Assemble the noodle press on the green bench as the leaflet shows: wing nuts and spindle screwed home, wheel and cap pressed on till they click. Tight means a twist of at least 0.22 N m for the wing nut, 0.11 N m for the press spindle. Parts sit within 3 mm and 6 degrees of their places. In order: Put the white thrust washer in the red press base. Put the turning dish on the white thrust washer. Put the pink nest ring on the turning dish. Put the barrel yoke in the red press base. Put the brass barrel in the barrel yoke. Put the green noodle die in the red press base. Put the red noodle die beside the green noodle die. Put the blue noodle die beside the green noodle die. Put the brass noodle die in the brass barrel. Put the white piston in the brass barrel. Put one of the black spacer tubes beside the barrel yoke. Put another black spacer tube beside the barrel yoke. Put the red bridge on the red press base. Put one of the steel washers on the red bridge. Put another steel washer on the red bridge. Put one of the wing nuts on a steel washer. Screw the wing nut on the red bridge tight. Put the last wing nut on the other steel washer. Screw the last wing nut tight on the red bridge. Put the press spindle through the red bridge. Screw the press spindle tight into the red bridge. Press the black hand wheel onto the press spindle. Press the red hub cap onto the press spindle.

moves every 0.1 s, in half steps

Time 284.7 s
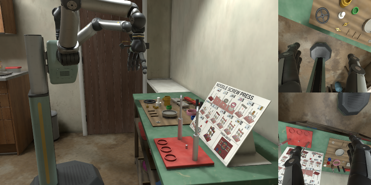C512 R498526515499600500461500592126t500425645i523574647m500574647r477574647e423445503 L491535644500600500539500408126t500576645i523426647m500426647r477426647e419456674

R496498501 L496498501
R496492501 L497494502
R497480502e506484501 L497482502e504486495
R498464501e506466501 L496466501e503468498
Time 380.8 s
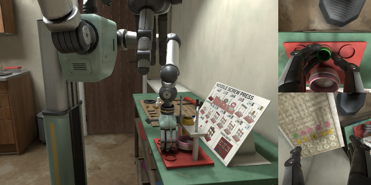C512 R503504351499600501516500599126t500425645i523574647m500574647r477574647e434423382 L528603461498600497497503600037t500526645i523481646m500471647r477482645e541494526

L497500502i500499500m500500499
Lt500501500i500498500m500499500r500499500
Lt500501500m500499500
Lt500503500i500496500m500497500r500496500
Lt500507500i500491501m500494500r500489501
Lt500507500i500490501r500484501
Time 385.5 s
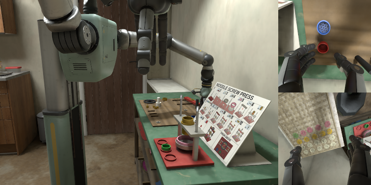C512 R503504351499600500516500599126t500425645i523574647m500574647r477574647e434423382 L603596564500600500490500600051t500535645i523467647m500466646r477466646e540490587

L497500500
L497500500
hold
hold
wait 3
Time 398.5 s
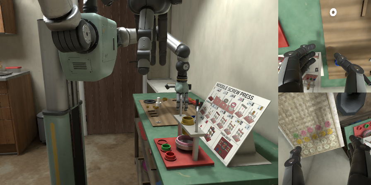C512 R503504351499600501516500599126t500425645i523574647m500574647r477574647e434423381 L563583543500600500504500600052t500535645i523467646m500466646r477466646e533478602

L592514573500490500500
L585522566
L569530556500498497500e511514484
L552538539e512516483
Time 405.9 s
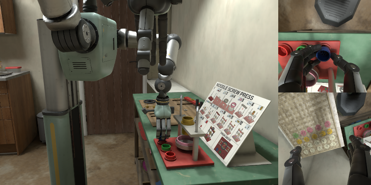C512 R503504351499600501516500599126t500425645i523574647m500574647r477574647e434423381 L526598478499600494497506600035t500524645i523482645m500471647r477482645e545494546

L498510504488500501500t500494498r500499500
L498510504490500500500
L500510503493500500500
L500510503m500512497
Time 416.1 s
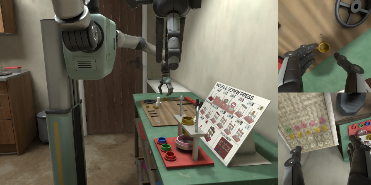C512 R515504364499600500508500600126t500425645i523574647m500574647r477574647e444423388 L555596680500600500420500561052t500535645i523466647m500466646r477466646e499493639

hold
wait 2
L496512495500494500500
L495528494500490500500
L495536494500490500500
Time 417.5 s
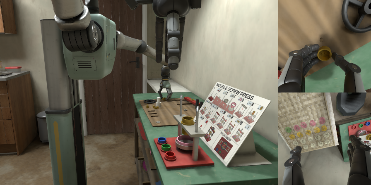C512 R515504364499600500508500600126t500425645i523574647m500574647r477574647e444423388 L555605679500600500416500554037t500528645i523477647m500473647r477476646e501499637

Lt500491497i500502499m500506499r500503499
Lt500487496i500503498m500508498r500504499
hold
Lt500489497i500504499m500511497r500504499
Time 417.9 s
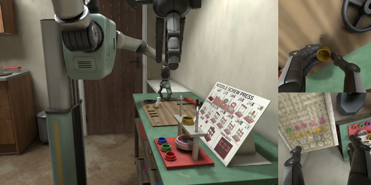C512 R515504364499600500508500600126t500425645i523574647m500574647r477574647e444423388 L555605679500600500416500555035t500524644i523480645m500472647r477480645e501499637

Lm500513497
Lm500514497
L498494497i500502500m500515497r500502500
L497476492i500502500
L497454482
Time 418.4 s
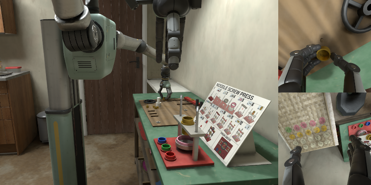C512 R515504364499600500508500600126t500425645i523574647m500574647r477574647e444423388 L555603678500600500416500555034t500523644i523482645m500472647r477483645e500497638

L500438453500500500500
L500432420
L499434398500504500500
L497440390498506501500
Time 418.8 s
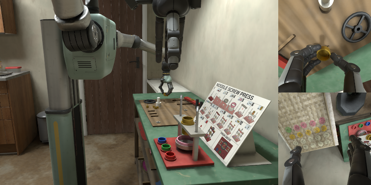C512 R515504364499600500508500600126t500425645i523574647m500574647r477574647e444423388 L555590663500600501417500556034t500524644i523482645m500472647r477483645e489489644

L497446387498508501500
L501450384498512501500t500491498e491482502
L499454386498514501500e503482498
L498454384498516501500e512486496
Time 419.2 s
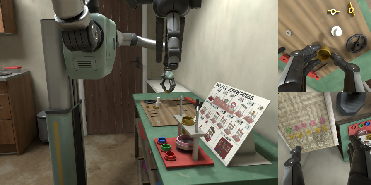C512 R515504364499600500508500600126t500425645i523574647m500574647r477574647e444423388 L555579638500600500422500562034t500524644i523482645m500472647r477483645e486486646

L498456384498516501500t500491498m500514497e521486492
L498456381498518501500t500492498m500511497r500499500e534478485
L498458384498520501500t500493498i500499500e543464478
L498460384498522501500m500510497e548458474
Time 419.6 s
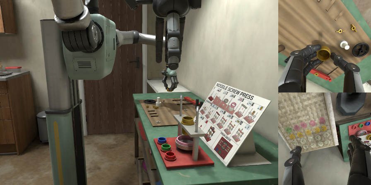C512 R515504364499600500508500600126t500425645i523574647m500574647r477574647e444423388 L555569612500600500431500573035t500524645i523482645m500472647r477483645e491481643

L498460381498522501500t500494498m500511497e557450462
L497462382498524501500m500513497e557454460
L496462385500524500500m500512497e560448450
L497464382498524501500t500492498i500501500m500513497e562448443
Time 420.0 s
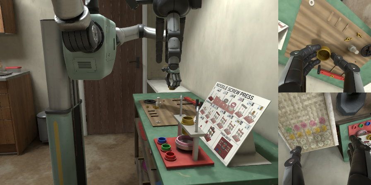C512 R515504364499600500508500600126t500425645i523574647m500574647r477574647e444423388 L555561586500600501445500584035t500525645i523481645m500473647r477483645e504470634

L498464384498524501500r500501500e562460439
L498466381497526500500t500491498e560454427
L495466381499526498500i500501500e556444418
L495466384500524500500t500492498e552452413
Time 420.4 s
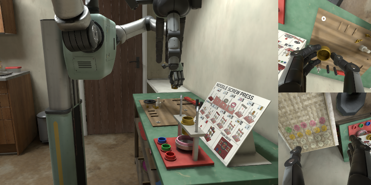C512 R515504364499600500508500600126t500425645i523574647m500574647r477574647e444423388 L554554560500600501463499593034t500524645i523482645m500473647r477483645e517458618

L497468382498524501500m500510498r500499500e550468413
L497468382498524501500t500493498e546474408
L497470382498522501500t500494499e541476404
L497470382497522500500m500512497e534478402
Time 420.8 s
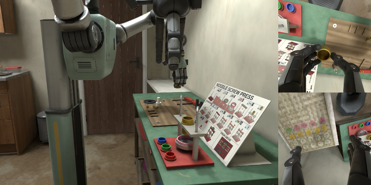C512 R515504364499600500508500600126t500425645i523574647m500574647r477574647e444423388 L553547533499600501480499598035t500524645i523482645m500472647r477482645e527452598

L497472382499520498500i500499500e529482398
L495474381499518498500t500495498m500511497e522484393
L494480382500518500500m500509498r500499501e517490392
L497484382500516500500e510494387
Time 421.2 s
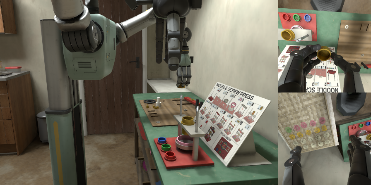C512 R515504364499600500508500600126t500425645i523574647m500574647r477574647e444423388 L553542506500600501495499600035t500525645i523481645m500473647r477482645e532448574

L497490382497514500500t500494498m500511497e503500388
L494498382497512500500t500492498i500501500r500501500e497508387
L493514385499508498500m500512497e494520382
L496530388499506498500e491530384
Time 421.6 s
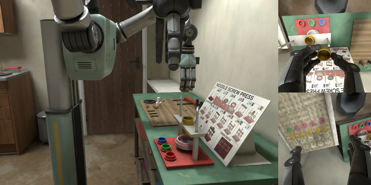C512 R515504364499600500508500600126t500425645i523574647m500574647r477574647e444423389 L552543480499600501503499600035t500525645i523481645m500473647r477482646e531449548

L497550410499504498500t500492498i500501500
L496566435499502498500
L498566464
L499558486
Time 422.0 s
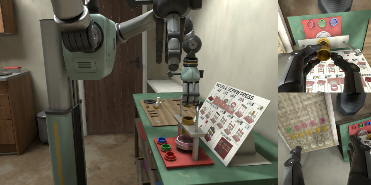C512 R515504363499600500508500600126t500425645i523574647m500574647r477574647e444423388 L551554464499600501505499600035t500525645i523482645m500473647r477482646e530459532

L498540497t500493498m500511497
L498524501
L497510502t500494499i500499500
L497502502
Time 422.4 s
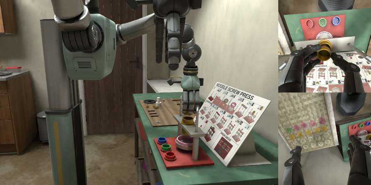C512 R515504364499600500508500600126t500425645i523574647m500574647r477574647e444423388 L551562463500600500505500600035t500525645i523482645m500473647r477482646e531463530

hold
hold
hold
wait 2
L499498506r500499499
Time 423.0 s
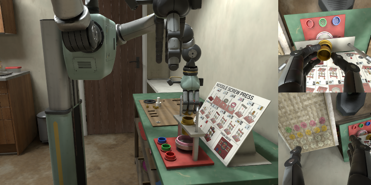C512 R515504364499600500508500600126t500425645i523574647m500574647r477574647e444423388 L551562463500600500505500600035t500526645i523481646m500473647r477482646e531464530

Lm500510498r500499500
hold
hold
Lt500493498m500511497r500501500
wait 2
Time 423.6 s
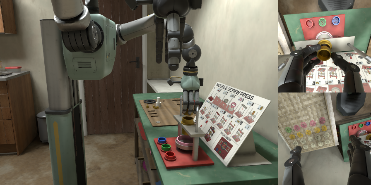C512 R515504364499600500508500600126t500425645i523574647m500574647r477574647e444423388 L552562463500600500505500600035t500525645i523481646m500473647r477482646e531464531

L498504504493500500500t500494498m500510497
L498510504488500501500
L498514507487500502500m500510498
L499512506487500502500t500493498m500511497
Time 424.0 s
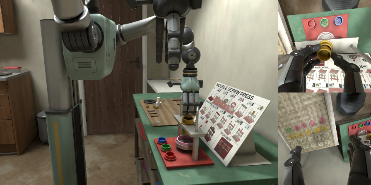C512 R515504364499600500508500600126t500425645i523574647m500574647r477574647e444423388 L552565464499600492505508600035t500526645i523481646m500473647r477482646e534466536

L498510504t500492498i500501500
L497510502
L497506502
L498502504
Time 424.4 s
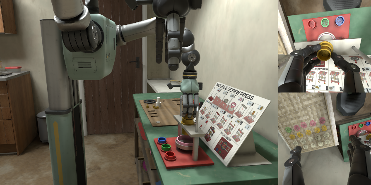C512 R515504364499600501508500600126t500425645i523574647m500574647r477574647e444423388 L552567464498600490505510599035t500525645i523482645m500473647r477482646e535468539

L498500507
L498500507504500499500
L498502501512500499500
L498504497514500499500
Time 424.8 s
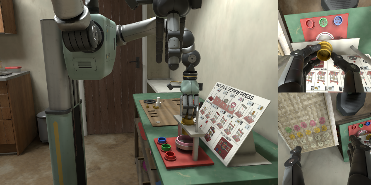C512 R515504364499600500508500600126t500425645i523574647m500574647r477574647e444423388 L552568464498600496505504600035t500525645i523482645m500473647r477482646e534468536

L498502497510500500500
Lt500494499m500511498
hold
hold
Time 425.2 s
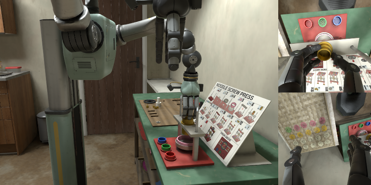C512 R515504364499600500508500600126t500425645i523574647m500574647r477574647e444423388 L552568464498600499505501600035t500526645i523482645m500473647r477482646e533468532

Lt500497499m500505499
Lt500499500m500500499
Lt500501500i500499500m500499500r500499500
hold
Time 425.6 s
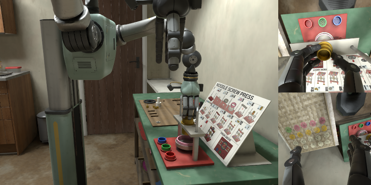C512 R515504364499600500508500600126t500425645i523574647m500574647r477574647e444423388 L552568464498600499505501600037t500526646i523482646m500472647r477482646e533468532

L497498502499500498500t500501500i500498500m500499500r500498500
Lt500501499i500497500r500497500
Lt500505500i500492501m500496500r500491501
Lt500507500i500489501m500493500r500488501
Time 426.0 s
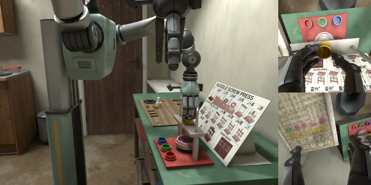C512 R515504364499600500508500600126t500425645i523574647m500574647r477574647e444423388 L551568464499600498505502600040t500528645i523478646m500470647r477478646e533468532

Lt500506500i500490501m500495500
Lm500498499
Lm500501499
L500496503m500502500
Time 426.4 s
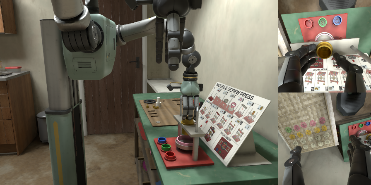C512 R515504364499600500508500600126t500425645i523574647m500574647r477574647e444423388 L551568464499600498505502600049t500533645i523469647m500467646r477469647e533468532

L500480503r500499500
L500460507m500501500
L509444526
L518438547502502499500
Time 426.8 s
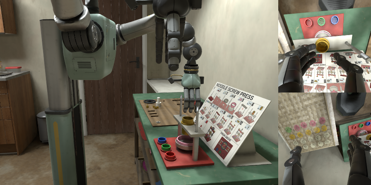C512 R515504364499600501508500600126t500425645i523574647m500574647r477574647e444423388 L553559467499600498505502600048t500534645i523468647m500468647r477468647e533463535

L529444568
L537454582502504499500
L540460583503508500500
L534464575503508500500
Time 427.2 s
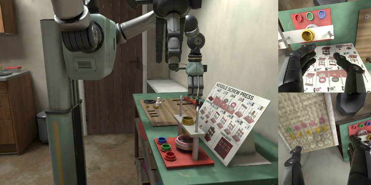C512 R515504364499600500508500600126t500425645i523574647m500574647r477574647e444423388 L562549484500600500510500600048t500534645i523468647m500468647r477468647e534456549

L524472555500506500500
L515482536500504500500e497486522
L507490520e496490505
Le498496497
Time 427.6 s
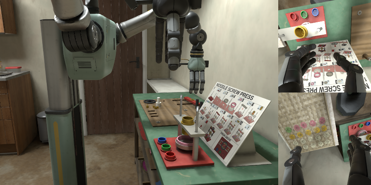C512 R515504364499600500508500600126t500425645i523574647m500574647r477574647e444423388 L565546490500600500512500599048t500534645i523468647m500468647r477468647e534452555

hold
hold
B500500502
B497501511
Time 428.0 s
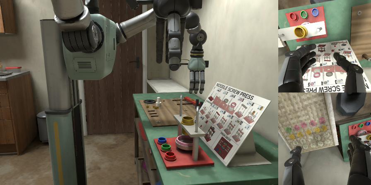C512 R516504364499600501507500600126t500425645i523574647m500574647r477574647e444423388 L565546491500600500512500599048t500534645i523468647m500468647r477468647e533452555

B494501525
L496498505 B492501533
B493501529
B496501515
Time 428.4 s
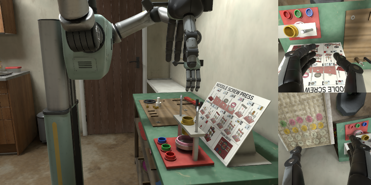C512 R524504372499600500500500600126t500425645i523574647m500574647r477574647e451423390 L563546502500600500504500600048t500534645i523468647m500468647r477468647e526452564

hold
hold
hold
hold
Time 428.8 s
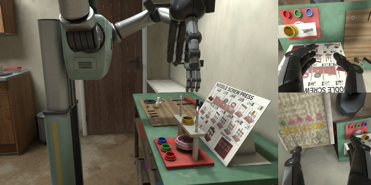C512 R525504372499600501499499600126t500425645i523574647m500574647r477574647e451423391 L563547502500600500503500600048t500534645i523468647m500468647r477468647e526452564

hold
Li500499500r500499500
R497498502 Lt500506502i500490502m500494502r500490502
Lt500520504i500470501m500480504r500470501
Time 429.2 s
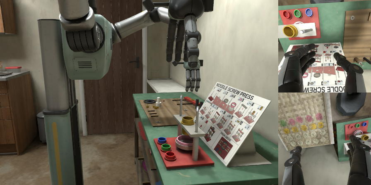C512 R525504373499600500499500600126t500425645i523574647m500574647r477574647e451423391 L563546503500600500503500600054t500536646i523463648m500465648r477463648e526452565

Lt500534502i500446493m500468502r500446493
Lt500533499i500441481m500466498r500441481
Lt500526496i500460482m500476496r500460482
Lt500514496m500488497r500487491
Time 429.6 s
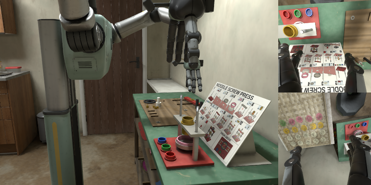C512 R525504372499600500499500600126t500425645i523574647m500574647r477574647e451423391 L563546503500600500503500600121t500568648i523404635m500430648r477404635e526452565

Lt500508497i500493494r500493494
Lt500504498
L496500505t500501499m500501500
L492506523t500496500m500505500
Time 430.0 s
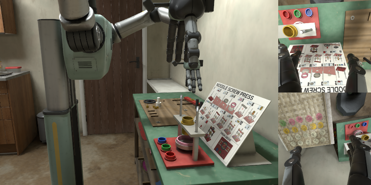C512 R525504372499600500499500600126t500425645i523574647m500574647r477574647e451423391 L563547504500600500503500600126t500574645i523400631m500427647r477399631e526452565

L489512548t500492500m500508500
L483518578500502500500t500490500m500510500
L480524600500506500500t500490499m500510499
L479530611500508500500t500492499m500510499e487506592
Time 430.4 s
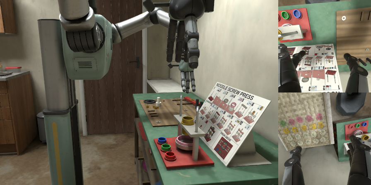C512 R525504372499600500499500600126t500425645i523574647m500574647r477574647e451423391 L560550518500600500505500600108t500564645i523400632m500438647r477399631e525453580

L478530614500512500500t500493499m500510499e480504593
L477528612500516500500t500494500m500510500e474508592
L477530612498518501500t500494500m500511500e469510588
L475530614500520500500t500493500m500511500
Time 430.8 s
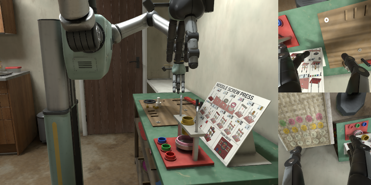C512 R525504372499600500499499600126t500425645i523574647m500574647r477574647e451423390 L555558546500600499518501598086t500556645i523400632m500453646r477399631e519454601

L477530612500520500500t500492500m500512500
L475530614501522502500t500491500m500512500e459536586
L477530615501524502500t500491500m500512500
L477532612500524500500t500491500m500512500
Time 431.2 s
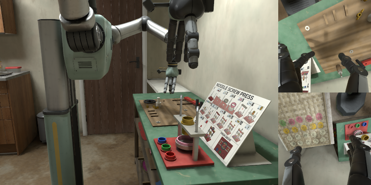C512 R525504373499600500499500600126t500425645i523574647m500574647r477574647e451423390 L551565571500600500535500594063t500547645i523400632m500467646r477399631e509460621

L477532612500524500500t500491500m500505500e444544575
L474532612500522500500t500491500m500505500
L477532612500520500500t500491500m500503500e437544562
L476532611502520499500t500490500m500503500e435546556
